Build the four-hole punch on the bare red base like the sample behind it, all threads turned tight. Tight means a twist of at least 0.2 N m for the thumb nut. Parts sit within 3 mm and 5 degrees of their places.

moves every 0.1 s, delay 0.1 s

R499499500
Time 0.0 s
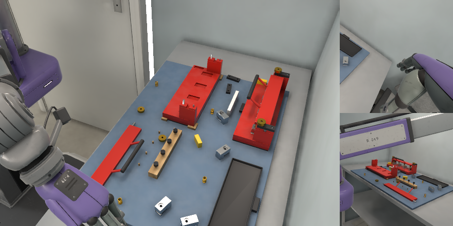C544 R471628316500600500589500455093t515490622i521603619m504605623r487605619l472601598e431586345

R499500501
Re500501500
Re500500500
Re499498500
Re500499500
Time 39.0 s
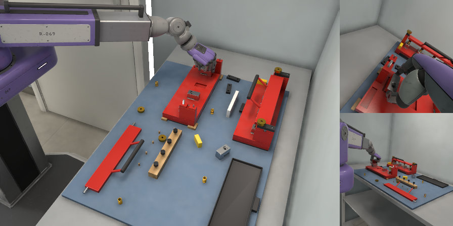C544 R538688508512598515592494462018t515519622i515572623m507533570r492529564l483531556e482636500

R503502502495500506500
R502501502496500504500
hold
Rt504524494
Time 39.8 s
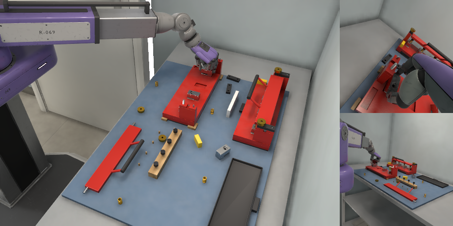C544 R539688509504600509593499462018t515519622i515572623m507533570r492529564l483531556e487635503

R499492500
R499491500
R499493499
hold
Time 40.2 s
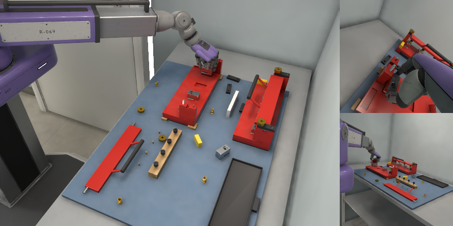C544 R539686509504600509593499462018t516519622i515572623m507533570r492529564l483531556e486633503

hold
hold
R499499499502501497500
R499499499504501494500
R498500498506501493500t503525493
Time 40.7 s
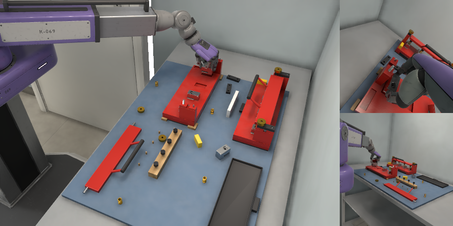C544 R540686509506599509592498462018t516519622i515572623m507533570r492529564l483531556e486633503

R498500498506501493500
R498501499
R499501499
R499501500
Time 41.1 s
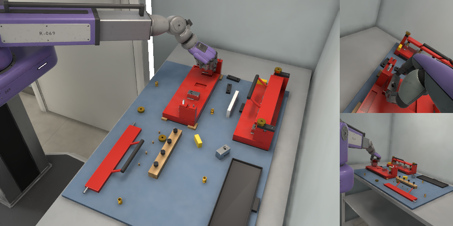C544 R539686509514598516591493460018t517519622i515572623m507533570r492529564l483531556e482636500

R499501499
R497501499
R495500498
R496500498499500501500t501525493
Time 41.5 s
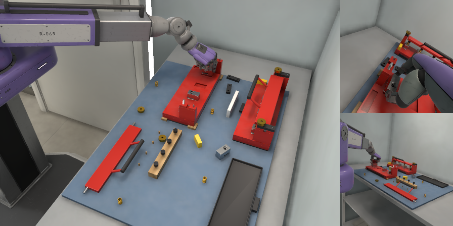C544 R539687509514598516591493460018t517519622i515572623m507533570r492529564l483531556e482637500

R498500499498500503500
R500501501497500504500
R501501502497500504500
R502501502496500505500
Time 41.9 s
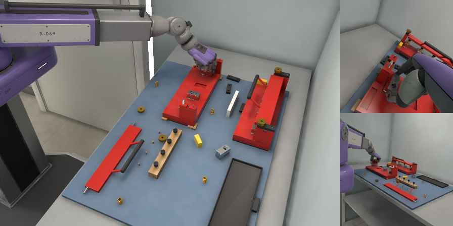C544 R539688508511598514592495460018t516520622i515573623m507533570r492529564l483531556e482636500

R503501502495500506500
hold
R500499501499500502500
hold
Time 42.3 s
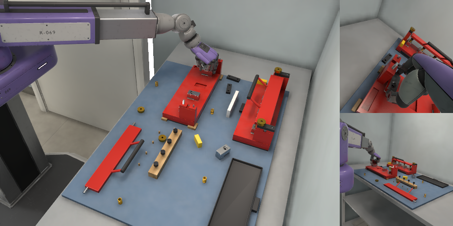C544 R540689509505600508592499461018t516519622i515572623m507533570r492529564l483531556e487636504

hold
R500498499
hold
Rt501518496i502481497
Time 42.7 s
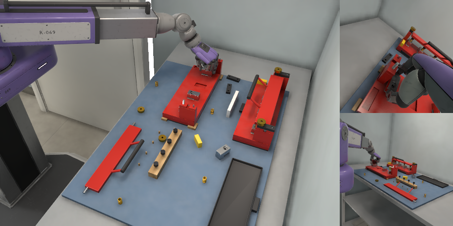C544 R540689509504600508592499460018t516519622i515572623m507533570r492529564l483531556e487635504

Rt500506499i500494499r500500499
R499499500500499500500t500499500i500501500r500499500
Rr499500500
R499498499500500500500r500500499
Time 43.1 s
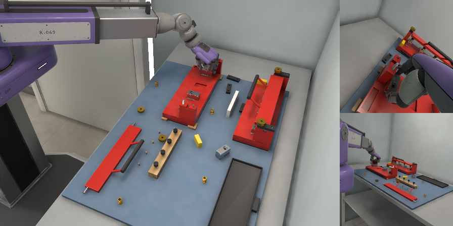C544 R540689509504600508592499461020t515518622i515574623m507533570r492529564l483531556e487635504

R499493499t500499500i501500500r500500499
R499487499t500497500i500502500
R499484500t500494500i500507500m500500505r500500503l500500503
R499485500t500493500i500509500m499501510l500500508
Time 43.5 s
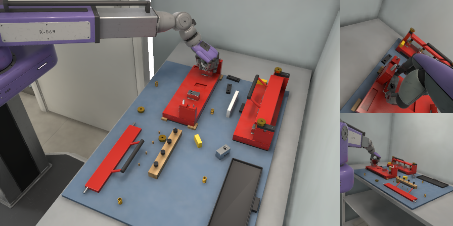C544 R540687509504600508592499461022t515516622i516575623m507533570r492529564l483531556e487634504

R499490499t500496500m499501511r499501508l500500506
Rt500499500i500503500m499503510l500501509
Rm500503507
Rr500501503
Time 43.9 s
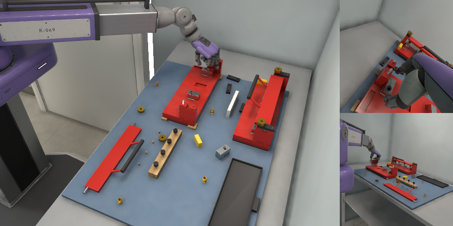C544 R540683509504600508592500461033t515511622i516584623m506534581r492529572l482530564e487630504

R499499500m500501503r500501503l500502504
R499497499t500504500i500498500r500501503
R499495497500501500500t500508500i500494500l500501503
R500493489500502500500t499510500i499491500
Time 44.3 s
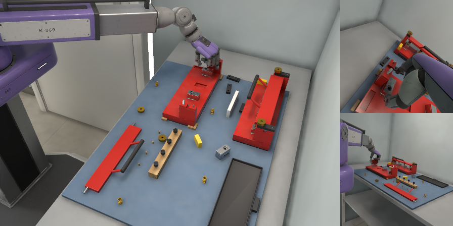C544 R540683509504600508592500461033t515512622i516583623m506536586r492531577l482532569e487630504

R500493477499504500500t499503500i499498500
R500495463499505500500t500506498i500490499m500500499r500500498l501500499
R500499452499507500500t500494500i500498500m500501500r499500500l500500501
R500501446499508501500t500497500i500496500l500500501
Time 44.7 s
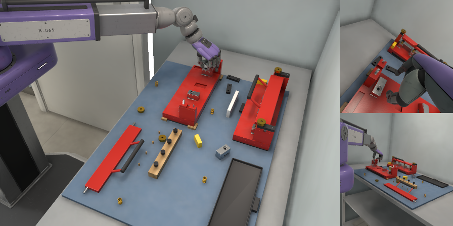C544 R540681501504600507590499457021t515520622i515576623m506536586r492531578l482532570e487628498

R501502443498508501500t500500501m500500501
R501502443498508501500t500504500
R500502443499508501500t500505500r500500499
R500502443499509501500t501512497i501488498m500500499r501500498l501500499
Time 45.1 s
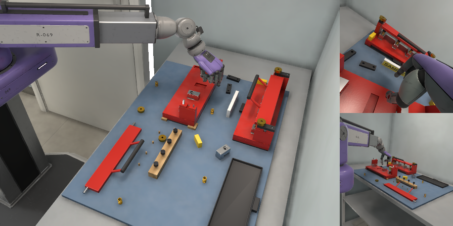C544 R541682478504600505585500447020t515519622i515572623m506536587r491531579l481532571e489629482

R501502444498509500500t502524493i503475494m500498496r501499496l502500497
R501503444498508500500t500500501i500503500m500501500r500500499l501501500
R500503444498508501500t499492502i499512502m500501501r500500501
R500502444499508501500
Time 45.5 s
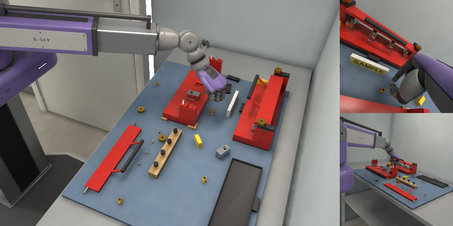C544 R542683455503600503578500437000t516535619i517557620m506535585r492531576l482532569e491630466

R501502443499509501500m500500501
R501502444498508501500l500500501
R500502444498508501500
R500503447498508501500
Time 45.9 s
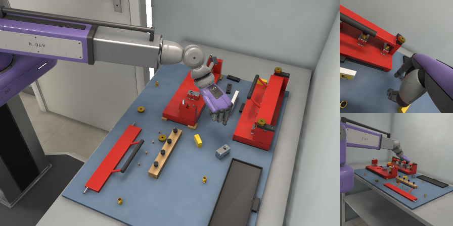C544 R542684432502600502570500429015t515523622i515572623m506537587r492531578l482532570e494631449

R500504454499507501500
R500505467499505501500
R499505480499503500500
R499503491
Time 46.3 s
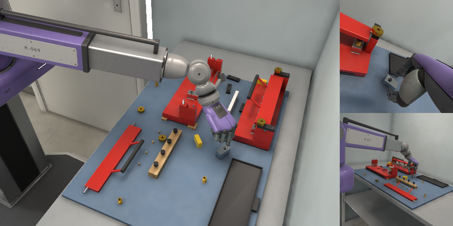C544 R543687413500600501563500422016t515523622i515572623m506537587r492531578l482532570e497633436

hold
R499499500
hold
hold
R500502499
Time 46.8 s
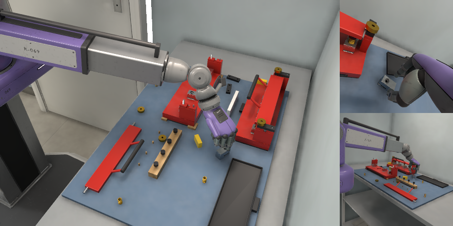C544 R543688411500600500562500422016t515523622i515572623m506537587r492531578l482532570e498634434

R501506499500501500500
R501512499
R501515499
R500514499
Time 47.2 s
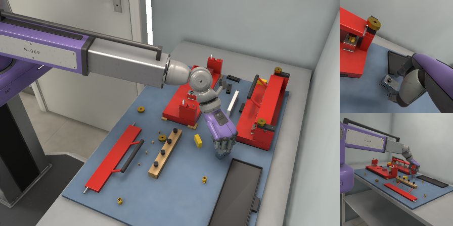C544 R544692411500600500562500421016t515523622i515572623m506537587r492531578l482532570e499636434

R499509499
hold
R499500500
hold
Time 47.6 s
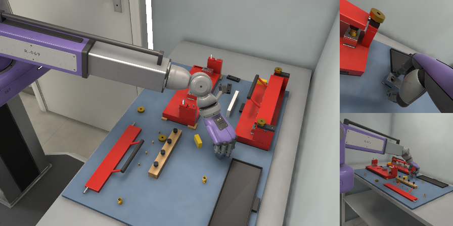C544 R544695411500600500562500421016t515523622i515572623m506537587r492531578l482532570e499640434

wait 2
Rt500503501i500495500
R499499499500499500500t500505500i500493499
hold
R499499500500501500500t500505500i500498500
R498499500500501500500t500504500i500504500
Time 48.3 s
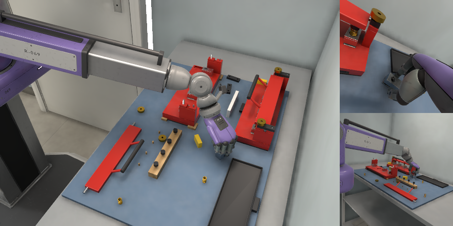C544 R544695411500600500562500422009t515527622i515566622m506536587r492531578l482532570e499640434

Rt500504500
Rt500504500i500503500
Rt500504500
Rt500501500i500497500
Rt501506498i501490499m500499499r500500498l501500499
